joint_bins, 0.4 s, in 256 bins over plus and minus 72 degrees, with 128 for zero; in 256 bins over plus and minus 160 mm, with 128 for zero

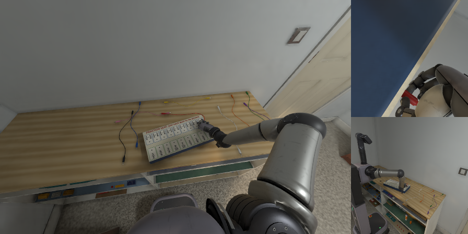R joints 104 53 16 104 -61 51 -94, 535 -250 63, 89 -28 -35, 30 95 0, 1, tips 15 29 90, 16 47 91, 5 38 53, -8 37 47. Torso joints 788. Base. Head -8 52. Camera 125 -12 674, 61 -8 -79, -14 -99 0

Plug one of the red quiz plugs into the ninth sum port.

124 126 129 125 127 130 130 0 128 128 128 128 128 128 128 128 128 128 128 128 128 128 128 128 128 128
